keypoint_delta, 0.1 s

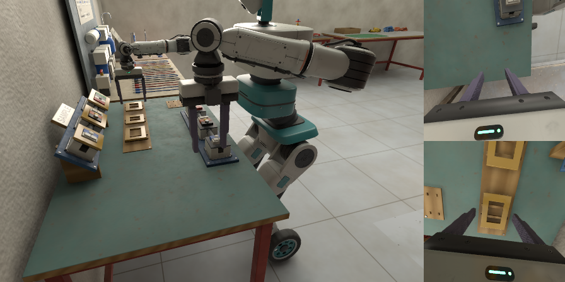R -416 458 1269, 0 100 0, -96 0 -28, 108. L -9 321 559, 0 100 1, 96 0 28, 62. Base. Camera 508, 0 49 87, 100 1 0

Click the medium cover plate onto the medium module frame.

R500500500500500500500500500 L499500497501500499501499499 B500500500
